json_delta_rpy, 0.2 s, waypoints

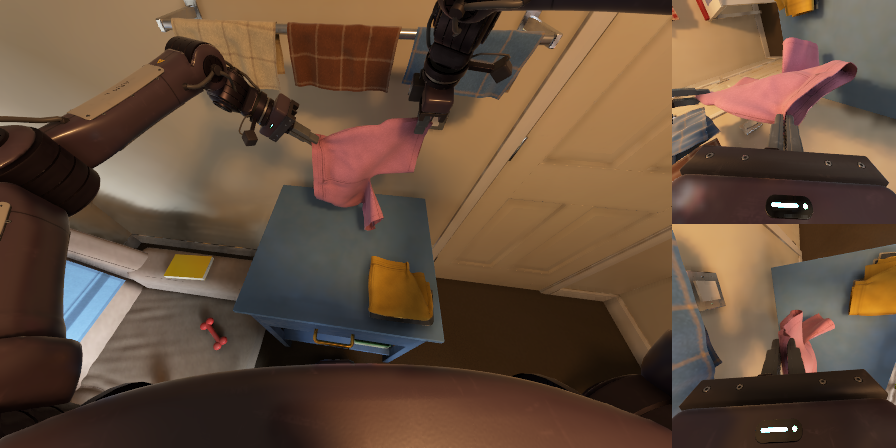R 611 -201 433, 34 -6 -94, -92 16 -35, 9. L 656 49 370, 8 -79 -61, 37 59 -72, 2. Base. Camera 132 -2 704, 60 -1 -80, -2 -100 0

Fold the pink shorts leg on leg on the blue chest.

{"right": {"position": {"x": -0.4, "y": -3.1, "z": -3.7}, "rotation": {"roll": 0.5, "pitch": 0.1, "yaw": 0.2}, "grip": 0.05}, "left": {"position": {"x": -1.0, "y": -2.0, "z": -3.7}, "rotation": {"roll": -0.1, "pitch": 0.0, "yaw": 0.4}, "grip": 0.04}}
